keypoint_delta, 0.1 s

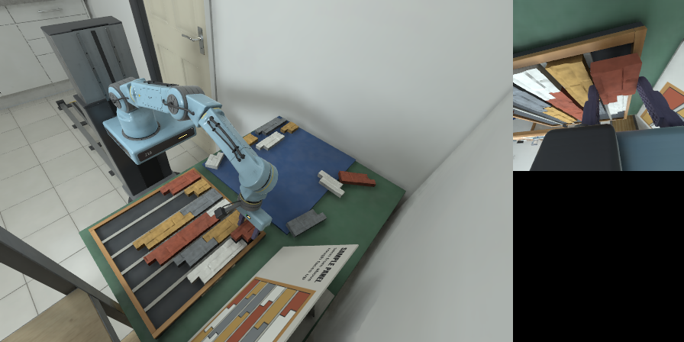R 0 637 357, -19 96 -18, 72 0 -70, 49. Camera 700, 5 74 67, 100 -7 0

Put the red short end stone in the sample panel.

R499505501509501491495499505
